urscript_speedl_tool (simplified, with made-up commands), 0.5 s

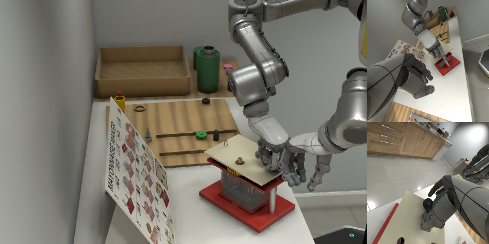R 230 771 1135, 0 100 -1, 58 -1 -82, 34, tips 14 19 123, 17 91 132, 7 47 80, -11 44 71. L 262 677 953, 0 100 0, 60 0 -80, 14, tips 16 -35 134, 25 -66 135, 6 -66 135, -11 -66 131. Base. Camera 925, 0 49 87, 100 0 0

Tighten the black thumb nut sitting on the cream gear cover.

right: speedl(in_tool([0.000, 0.000, 0.000, 0.00, 0.00, 0.00]), a=5)
right: rq_move(181)
right: set_thumb([0.002, 0.003, -0.007])
right: set_index([0.000, -0.009, -0.016])
right: set_middle([0.000, 0.000, 0.000])
right: set_ring([0.000, 0.000, 0.002])
left: speedl(in_tool([-0.001, 0.000, 0.000, 0.00, 0.00, 0.00]), a=5)
left: rq_move(220)
left: set_thumb([0.000, 0.000, 0.000])
left: set_index([0.000, 0.000, 0.000])
left: set_middle([0.000, 0.000, 0.000])
left: set_ring([0.000, 0.000, 0.000])
set_base([0.000, 0.000, 0.000])
